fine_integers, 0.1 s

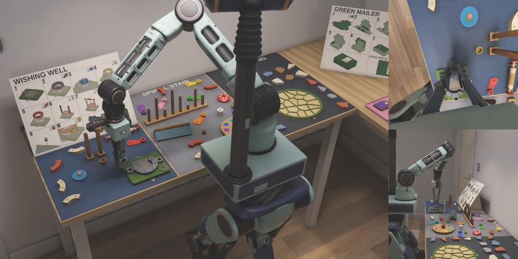R 269 390 880, 0 1 -100, 99 12 0, 19. Base. Camera -903 734 1957, 69 -38 -62, -48 -88 0
26889,38981,87958,-20820,-23483,-132,1931,0,0,0

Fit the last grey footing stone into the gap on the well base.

28329,33858,88349,-21626,-22832,-32,0,-18,18,1
